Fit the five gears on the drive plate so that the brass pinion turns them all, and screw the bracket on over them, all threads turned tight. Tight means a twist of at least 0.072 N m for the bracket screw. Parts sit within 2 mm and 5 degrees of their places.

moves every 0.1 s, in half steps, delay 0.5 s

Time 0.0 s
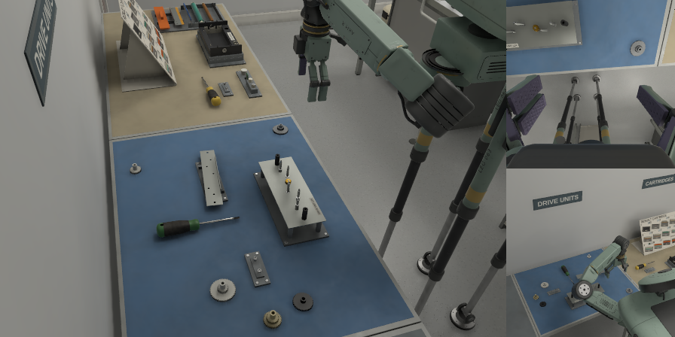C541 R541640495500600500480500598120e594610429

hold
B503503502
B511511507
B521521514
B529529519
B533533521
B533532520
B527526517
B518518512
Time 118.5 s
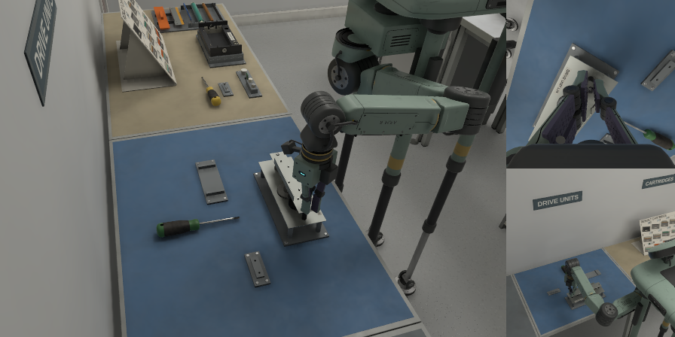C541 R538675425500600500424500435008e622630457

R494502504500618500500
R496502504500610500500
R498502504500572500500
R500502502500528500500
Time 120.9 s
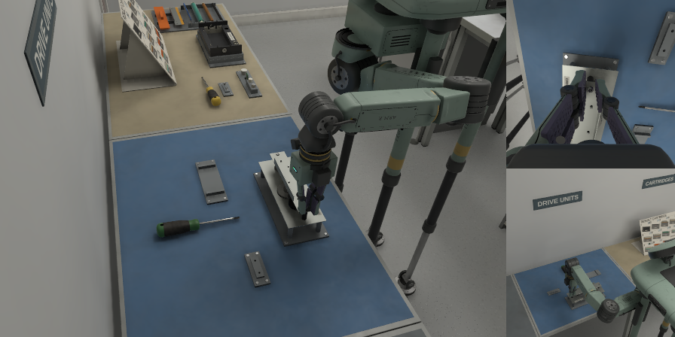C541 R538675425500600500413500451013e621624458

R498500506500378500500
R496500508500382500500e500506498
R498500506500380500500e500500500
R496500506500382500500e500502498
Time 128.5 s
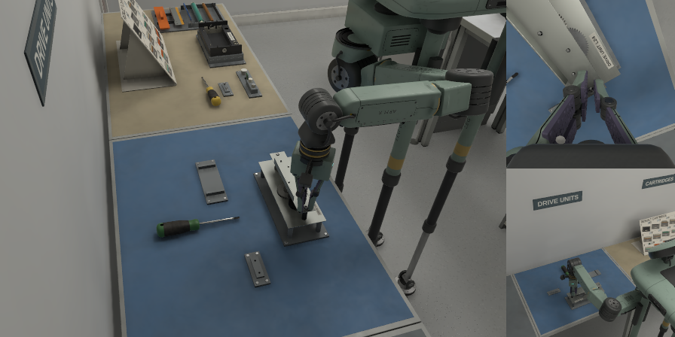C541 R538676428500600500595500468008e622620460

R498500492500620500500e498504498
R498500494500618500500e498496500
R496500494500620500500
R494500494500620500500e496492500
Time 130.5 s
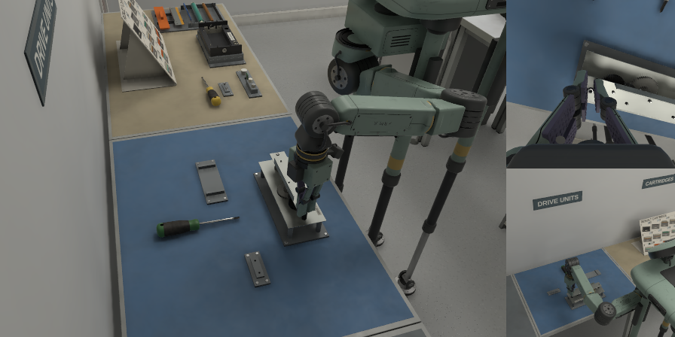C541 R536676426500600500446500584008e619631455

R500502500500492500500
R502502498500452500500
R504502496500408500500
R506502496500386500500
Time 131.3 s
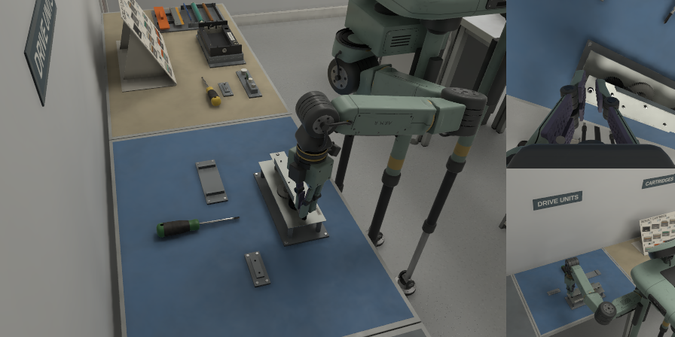C541 R536675425500600500428500570014e619630455

R508502502500378500500
R506502504500378500500e506492506
R504502504500380500500
R502502506500380500500e506510500
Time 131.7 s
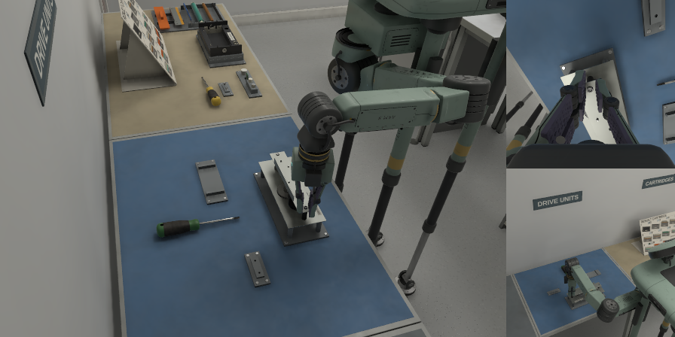C541 R537675425500600500400500493013e620623458

R502502506500380500500
R500502508500378502500e502510498
R498502506500380500500e502502500
R496502506500380500500e500502498
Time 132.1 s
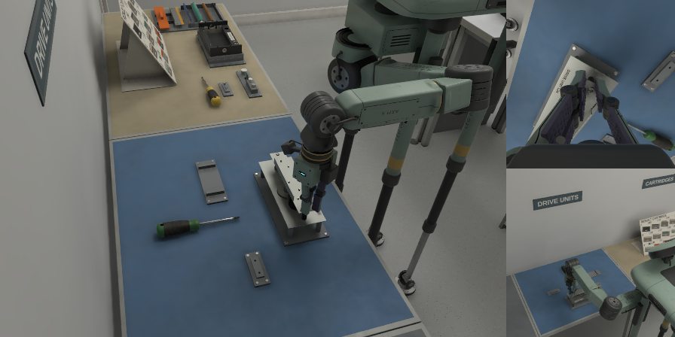C541 R539675426500600500440500420013e622618461

R496502506500380500500e496500498
R494502506500378500500e500494502
R494502504500388500500e498508496
R496502504500426500500
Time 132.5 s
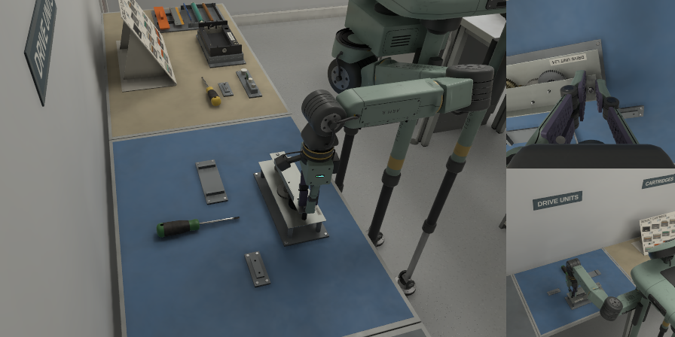C541 R539675427500600500532500405013e623619461

hold
hold
R500502500500500500500
hold
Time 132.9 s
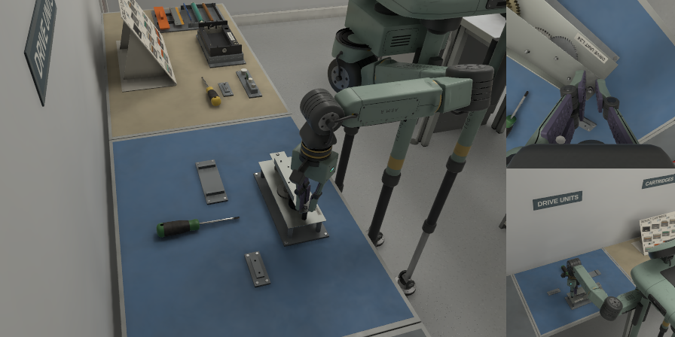C541 R538675428500600500587500451013e622618461

hold
R500502500500502500493
R500502500500502500493
R500502500500502500494
R500500500500500500491
hold
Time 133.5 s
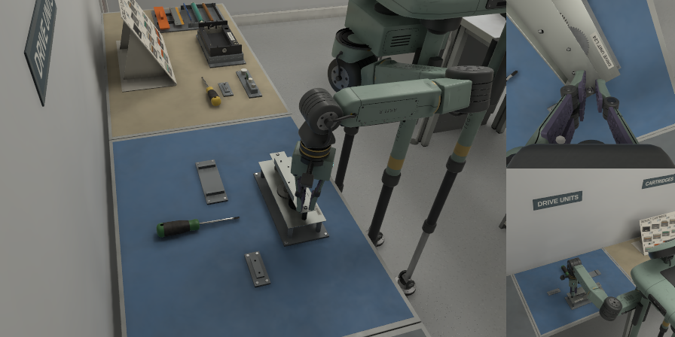C541 R538675428500600500596500473013e622619461

hold
R500500500500508500500
R502500498500548500500
R504502498500592500500
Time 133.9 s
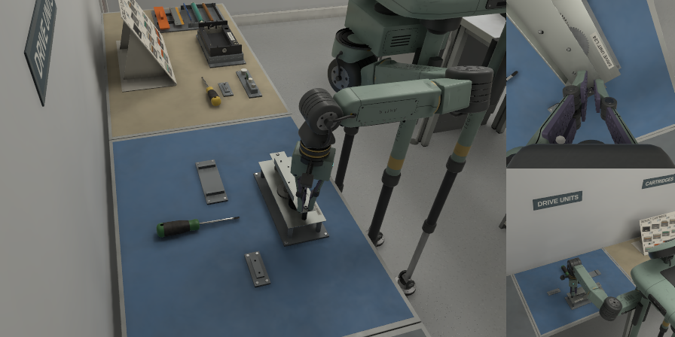C541 R538676428500600500596500472009e622619461

R504502496500614500500
R504502494500620500500
R502502494500620500500
R500502494500622500500
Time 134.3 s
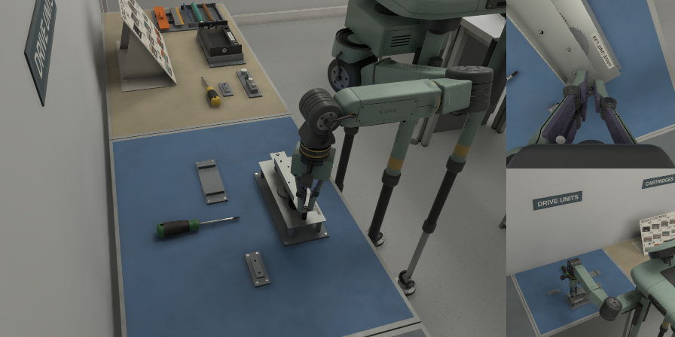C541 R538676428500600500594500467008e622620460

R500502494500618500500e494512494
R498502494500620500500e496502498
R496502494500622500500
R494502494500620500500e494502496
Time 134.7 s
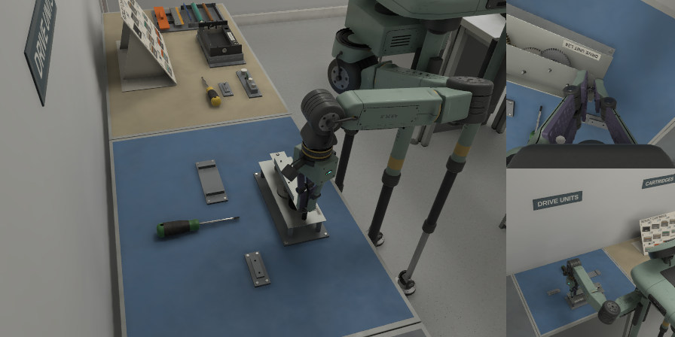C541 R539676428500600500552500415008e623625459

R494502496500618500500e494492498
R494502498500620500500
R492502498500622500500e494506496
R492502500500622500500e492494498
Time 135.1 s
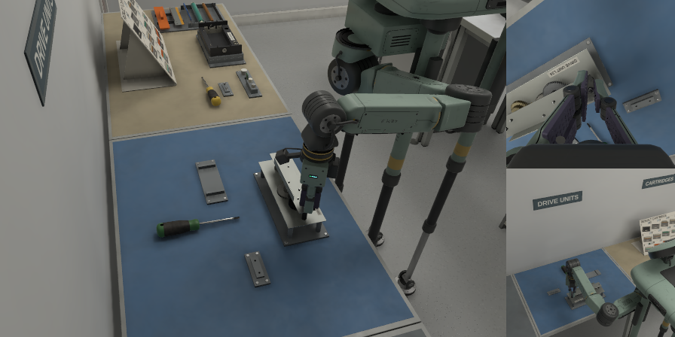C541 R539676426500600500469500405008e622629457

R492502502500620500500e496500498
R492502504500622500500
R494502504500620500500
R494502506500612500500
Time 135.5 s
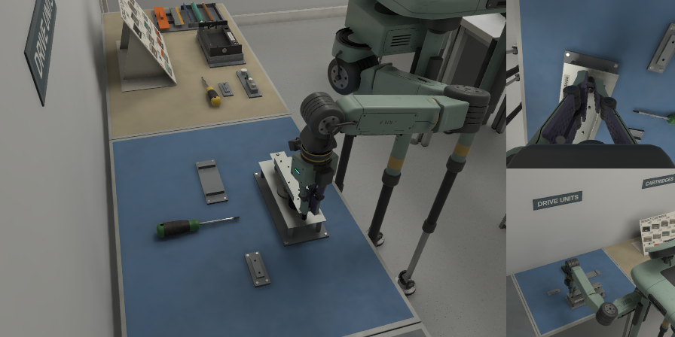C541 R538676425500600500404500471008e621630456

R496502504500572500500
R498502502500530500500
hold
hold
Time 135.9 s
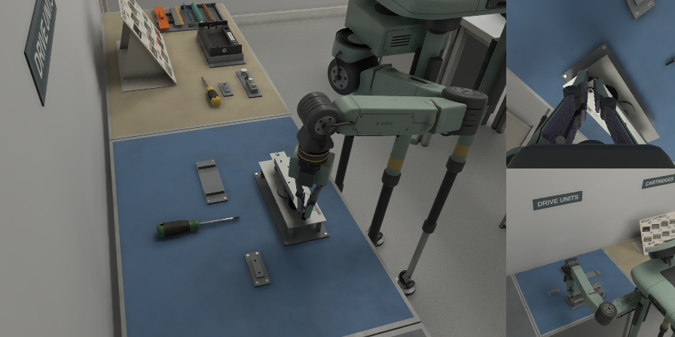C541 R536676425500600500410500544008e620631455

R500502500500500500510
R500502500500498500505
hold
hold
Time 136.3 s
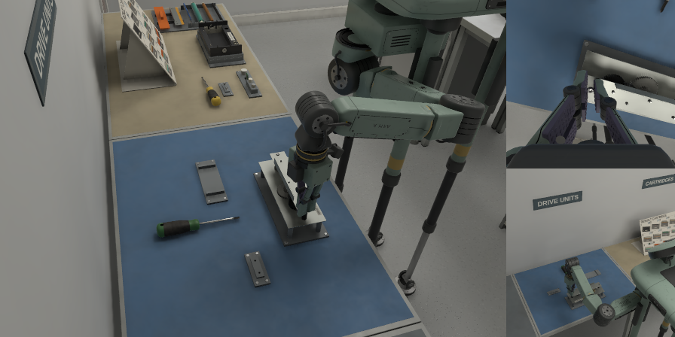C541 R536676426500600500446500584008e619634454

R500502500500492500500
R502502498500452500500
R504502496500408500500
R504502494500384500500
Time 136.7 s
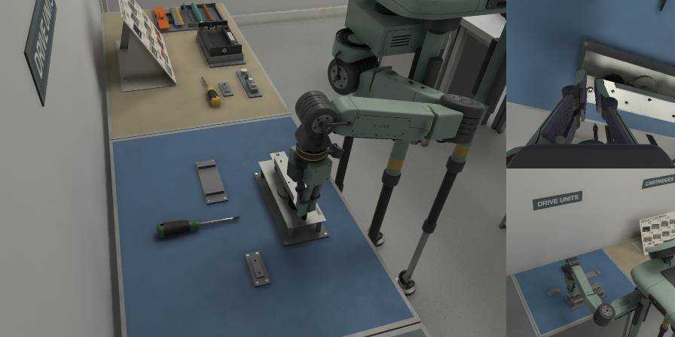C541 R536676426500600500446500584012e619634454

R506502494500378500500
R508502496500378500500
R510502498500380500500
R508502500500378500500e509464516
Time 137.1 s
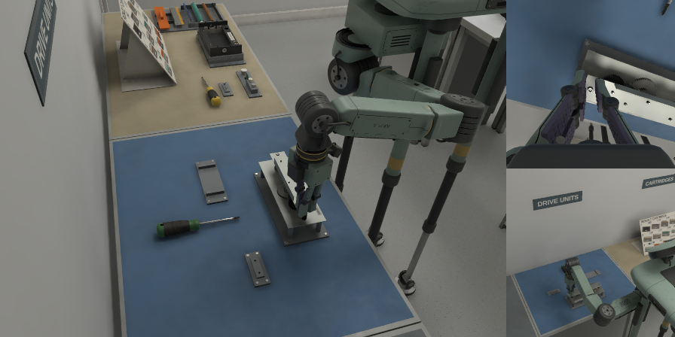C541 R536675426500600500436500577013e619633455

R508502502500380500500
R506502504500380500500
R504502504500380500500
R502502506500378500500e504484508
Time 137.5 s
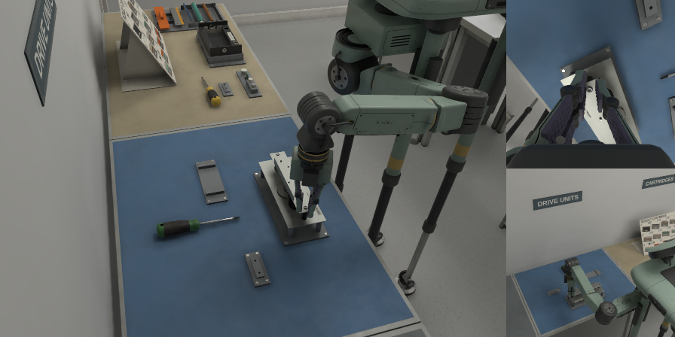C541 R537675425500600500400500504013e620629456

R502502508500378500500e504494504
R500502508500380500500e504500502
R498502506500380500500e500500500
R496502506500378500500e500494502
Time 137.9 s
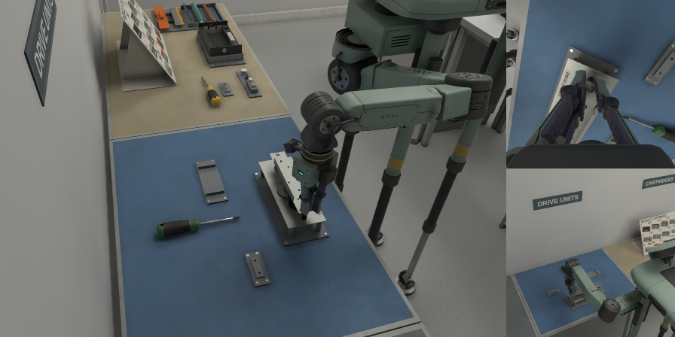C541 R539675425500600500431500427013e622621460

R496502506500382500500e498504498
R494502506500380500500
R494502504500390500500e498508496
R496502504500428500500e500518492
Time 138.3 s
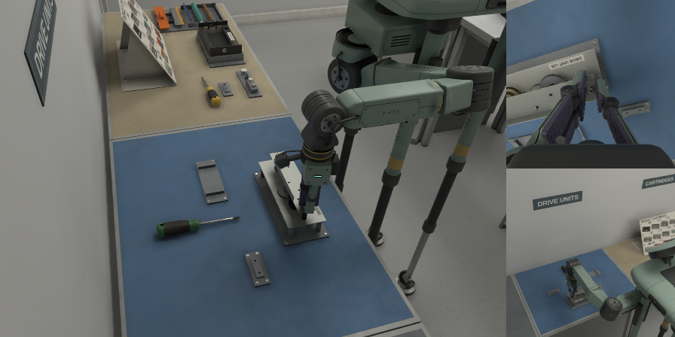C541 R539675427500600500510500401013e622619461

hold
hold
R500502500500500500500
hold
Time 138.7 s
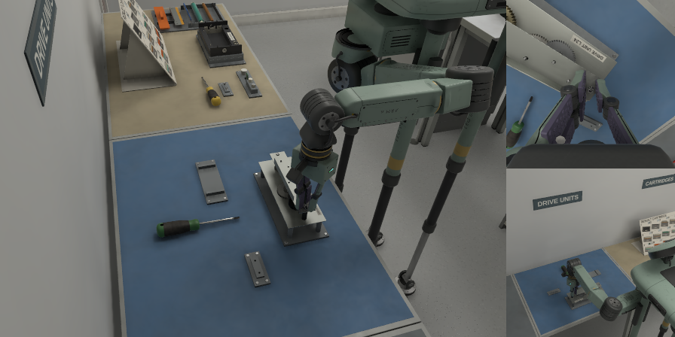C541 R538675428500600500582500443013e622618461

hold
R500502500500502500494
R500502500500502500494
R500502500500500500494
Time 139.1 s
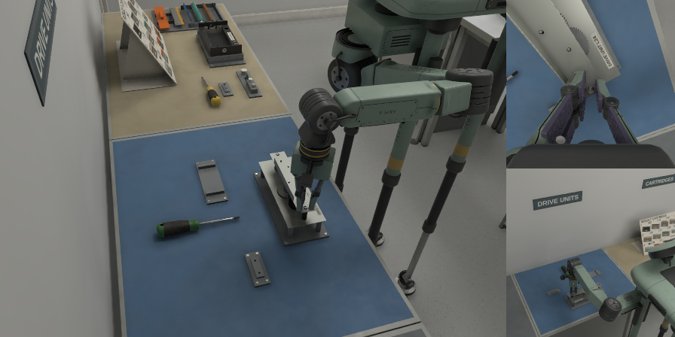C541 R538675428500600500596500473013e622620460

R500502500500500500490
hold
hold
R500500500500508500500
R502502498500548500500
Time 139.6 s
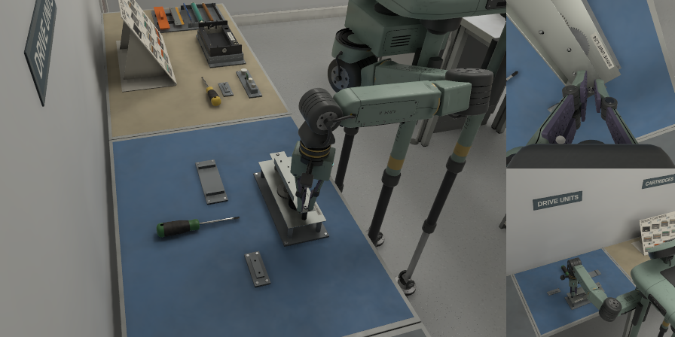C541 R538676428500600500596500472009e622620460

R504502496500592500500
R504502496500616500500
R504502494500620500500
R502502494500622500500
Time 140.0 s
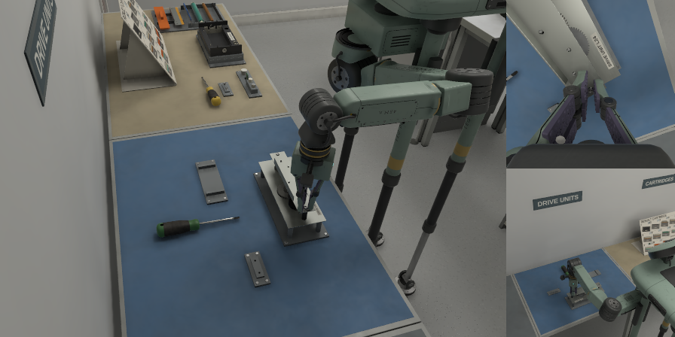C541 R538676428500600500596500472008e622620460

R500502494500622500500
R498502492500622500500e498502498
R498502494500622500500e496498498
R496502494500622500500
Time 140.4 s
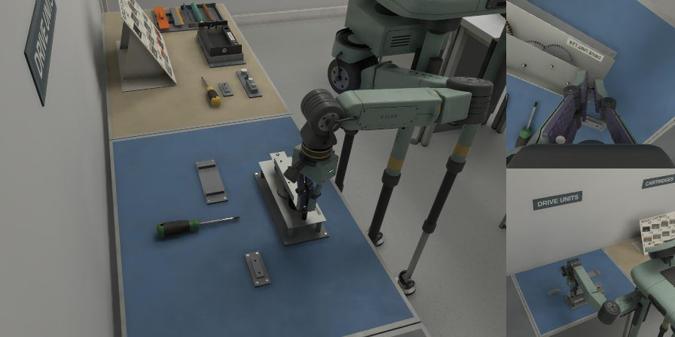C541 R539676428500600500561500421008e623625459

R494502494500620500500e494496498
R494502496500620500500
R492502498500622500500e496508496
R492502500500620500500e494496498
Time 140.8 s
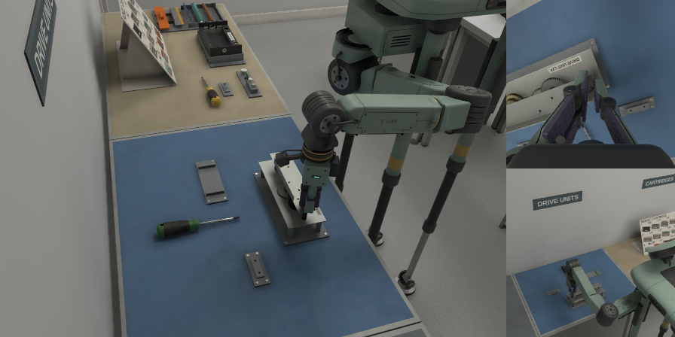C541 R539676426500600500480500402008e622629457

R492502500500622500500e494496498
R492502502500622500500e494512494
R492502504500622500500e494522492
R494502506500622500500
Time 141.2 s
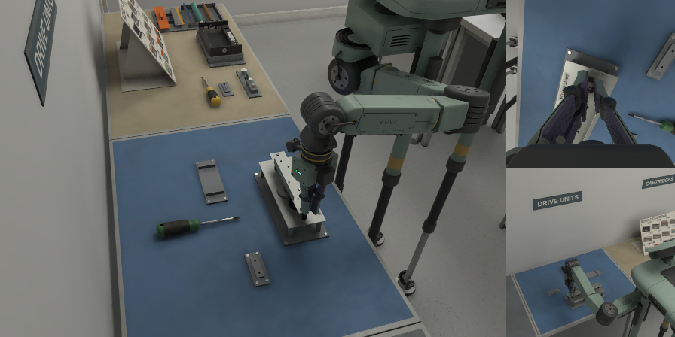C541 R538676425500600500413500451008e621629457

R494502506500614500500
R496502504502572500500
hold
R500502500500504500500
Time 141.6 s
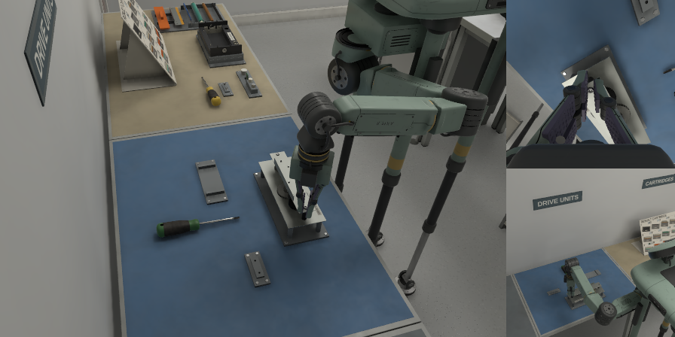C541 R537676425500600500406500534008e620630456

hold
R500502500500500500510
R500502500500500500505
hold
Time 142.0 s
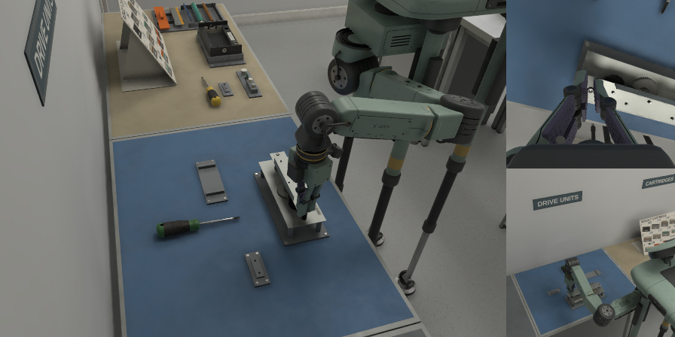C541 R536676426500600500445500584008e619634454

R500502500500498500500
R500502500500490500500
R502502498500450500500
R504502496500408500500e509450516
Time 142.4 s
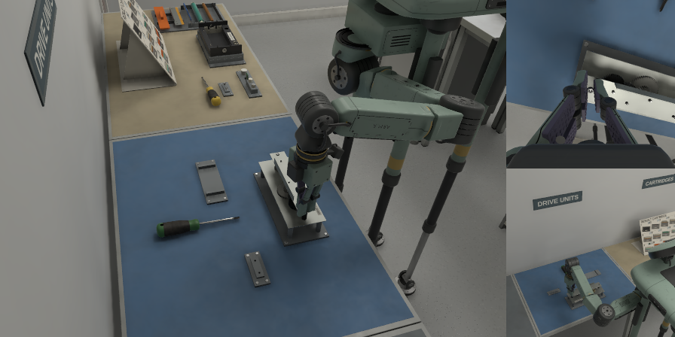C541 R536676426500600500446500584010e619635454

R506502494500382500500
R508502496500376500500e507448518
R508502496500378500500e507468514
R508502498500380500500e508482510
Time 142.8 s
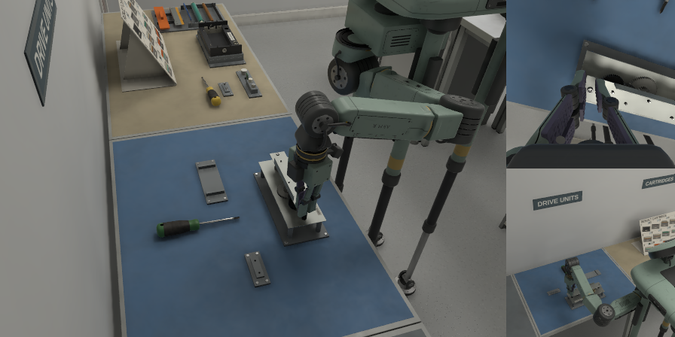C541 R536675426500600500442500582013e619634454

R508502500500380500500
R508502502500380500500
R506502504500382500500
R504502506500382500500e504482510
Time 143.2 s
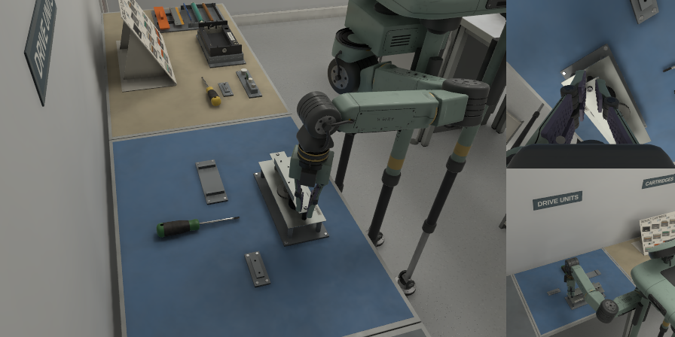C541 R537675425500600500401500514013e620625457

R502502508500380500500e506508500
R502502508500380500500e504504500
R500502506500378500500e504504500
R498502506500378500500e504500502
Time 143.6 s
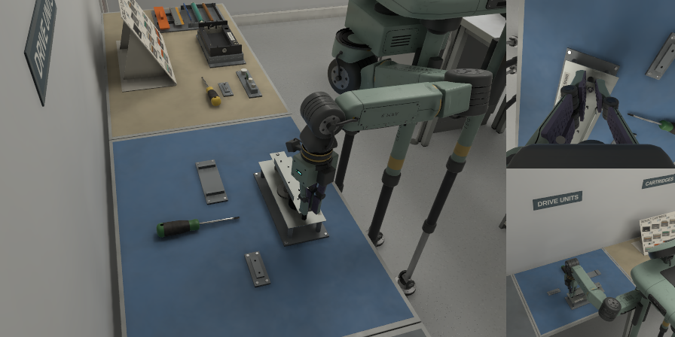C541 R538675425500600500425500434013e621620460

R496502506500382500500e500502500
R496502506500378500500e498502498
R494502506500378500500e498496500
R494502504500388500500e498506496
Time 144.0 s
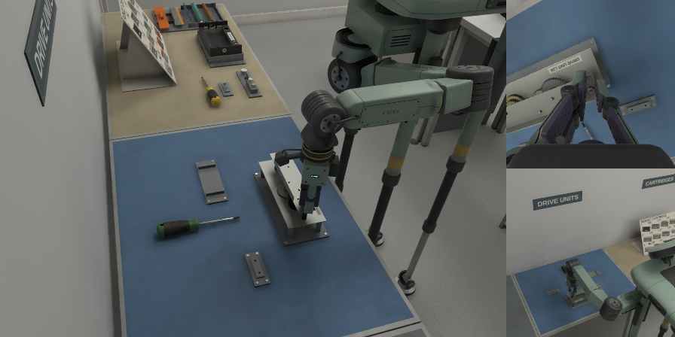C541 R539675427500600500500500400013e622618461

R496502504500428500500
R498502500
hold
hold
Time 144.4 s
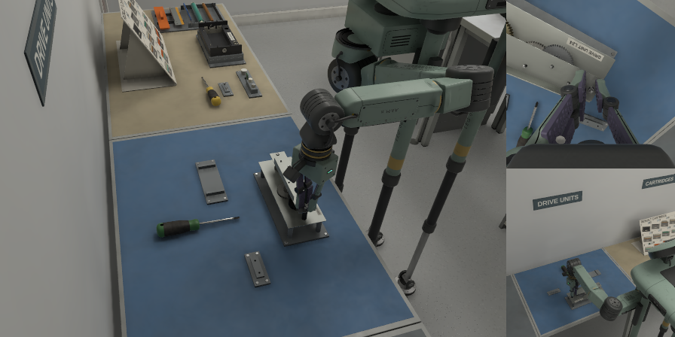C541 R538675428500600500576500435013e622618461

R500502500500500500494
R500502500500500500494
R500502500500502500488
hold
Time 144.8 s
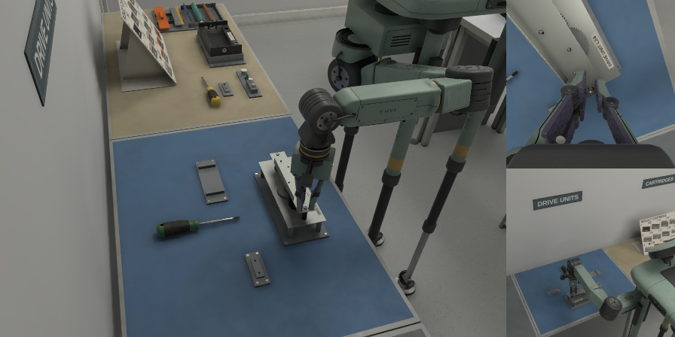C541 R538676428500600500596500473013e622618461

hold
hold
R500502498500526500500
R502502498500572500500
R504502496500606500500
